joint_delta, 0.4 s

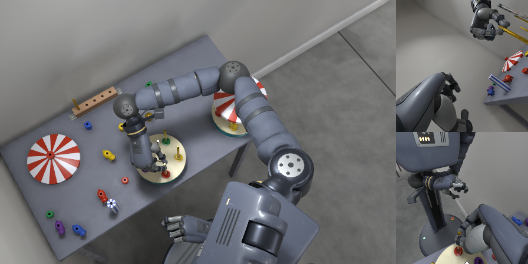R joints 76 31 -85 90 126 -93 -50, 374 -92 965, -48 -27 -84, -50 86 1, 0, tips 15 36 124, 16 54 125, 6 45 62, -10 43 55, -22 42 51. L joints -21 -2 -75 112 -115 -105 57, 240 44 930, 51 61 -60, -63 -21 -75, 25, tips 16 -19 107, 17 -75 107, 6 -43 74, -10 -40 66, -21 -39 59. Torso joints 709. Base. Camera 104 154 2216, 19 -30 -94, -77 -63 4

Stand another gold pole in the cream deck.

R490499498490493500487501t503513496i502489496m500500500r500500500l500500500 L500500500500500500500499t500499500i500500500m500500499r500500500l500500500 B500500500
